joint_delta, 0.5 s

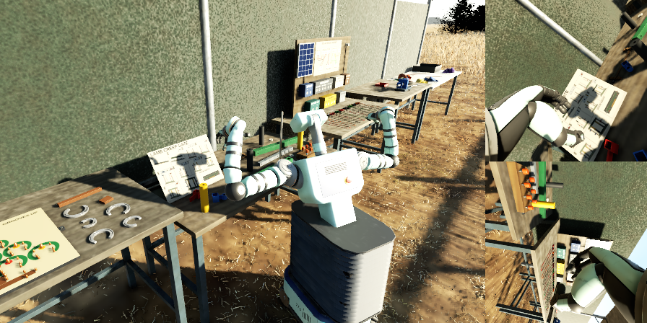R joints 14 73 92 120 117 -134 12, 369 -583 312, 37 -69 -62, 93 31 21, 15, tips 14 21 90, 14 59 92, 5 36 62. L joints 152 138 -61 122 138 -118 56, 380 466 341, 31 15 -94, -95 -4 -32, 42, tips 13 -12 104, 20 -67 105, 5 -67 105. Torso joints 31. Base. Camera -943 979 883, 82 -39 -41, -44 -90 -2

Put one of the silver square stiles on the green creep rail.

R499500503500502499501501t500500500m500500499 L500501502500502499500499t500500500i500500500m500500500 B600463333
